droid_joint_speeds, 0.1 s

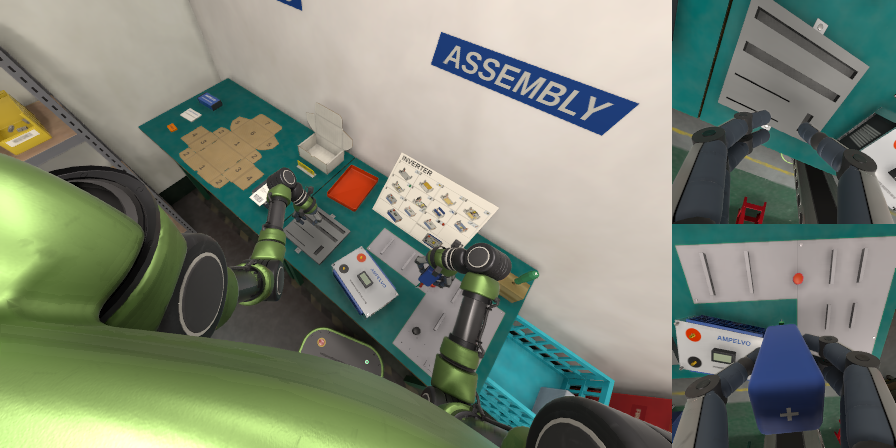R joints 2 -7 117 37 -96 114, 427 -170 249, 0 -3 -100, -29 -96 3, 36, tips 0 -26 144, 12 26 146, -12 26 146. L joints 20 12 78 39 -101 77, 517 307 149, 0 -1 -100, 5 -100 1, 30, tips 0 24 146, 12 -23 146, -12 -23 146. Torso joints 810. Base. Camera 95 24 1015, 45 18 -87, 36 -93 0

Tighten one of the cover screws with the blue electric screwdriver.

[-0.45, -0.19, 0.16, -0.14, 0.27, 0.33, 0.84, 0.000, 0.000, 0.000, 0.000, 0.000, 0.000, 0.000, 0.000, 0.000, 0.00, 0.00, -0.01, 0.00, 0.00, 0.00, 0.76, 0.000, 0.000, 0.000, 0.000, 0.000, 0.000, 0.000, 0.000, 0.000, 0.000, 0.000, 0.000, 0.00]
